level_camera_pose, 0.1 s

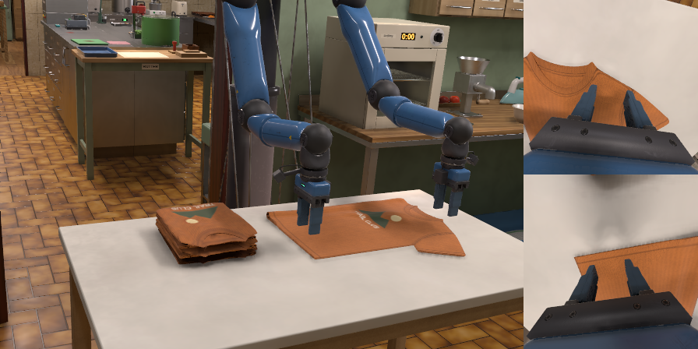R 153 584 1442, 0 100 0, -42 0 91, 50. L 552 584 1626, 0 100 0, 42 0 -91, 49. Base. Camera 642, 2 30 95, 100 -6 0
R538646610500600500458500591050 L638646657500600500542500409049 B500500500

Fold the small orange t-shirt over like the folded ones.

R538649611 L638649656
